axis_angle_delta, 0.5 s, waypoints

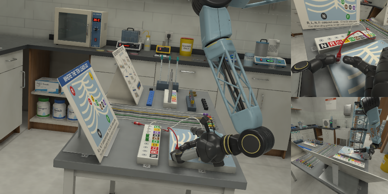R 606 32 846, 64 -65 -40, -66 -74 13, 16, tips 0 -21 158, 30 120 161, 0 19 160, -30 124 158. Camera 908 1138 1298, -15 -96 -24, -99 13 9

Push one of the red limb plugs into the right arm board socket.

position: 0.3 -0.3 1.8; rotation: 0.73 0.67 -0.13 13.1; gripper: 1.6; thumb: 0.0 0.0 0.0; index: 0.0 0.4 -0.4; middle: 0.0 0.0 0.0; ring: 0.0 0.1 -0.1
